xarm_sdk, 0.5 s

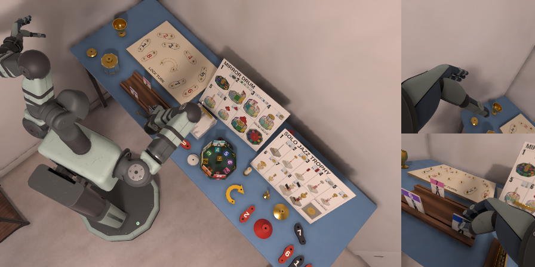R 439 -45 75, 19 54 -82, 94 -33 0, 2, tips 13 30 105, 20 46 105, 6 44 106, -8 34 55. L 387 430 488, 83 -31 -46, -38 -92 -8, 81, tips 13 10 103, 18 -89 104, 3 -89 105, -11 -90 102. Base. Camera -100 -440 1586, 34 7 -94, 44 -89 9
right.set_servo_cartesian([439.2, -45.0, 75.4, -179.7, -35.0, 70.4])
right.set_gripper_position(25)
right.move_thumb(12.8, 29.8, 104.9)
right.move_index(20.4, 45.8, 105.5)
right.move_middle(5.6, 43.7, 106.0)
right.move_ring(-8.5, 33.8, 55.3)
left.set_servo_cartesian([387.1, 430.2, 488.2, -170.7, -62.3, -30.7])
left.set_gripper_position(850)
left.move_thumb(12.6, 10.3, 103.3)
left.move_index(17.7, -89.0, 104.3)
left.move_middle(3.3, -89.5, 105.3)
left.move_ring(-10.5, -90.1, 102.1)
base.move(0.0, 0.0, 0.0)

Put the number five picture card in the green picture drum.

right.set_servo_cartesian([439.3, -45.7, 85.9, -179.7, -35.0, 70.4])
right.set_gripper_position(0)
right.move_thumb(13.7, 45.4, 99.6)
right.move_index(18.8, 38.6, 103.3)
right.move_middle(4.7, 35.1, 101.8)
right.move_ring(-8.5, 33.8, 52.3)
left.set_servo_cartesian([387.2, 430.1, 488.1, -170.6, -62.3, -30.8])
base.move(-0.1, -0.1, 0.0)
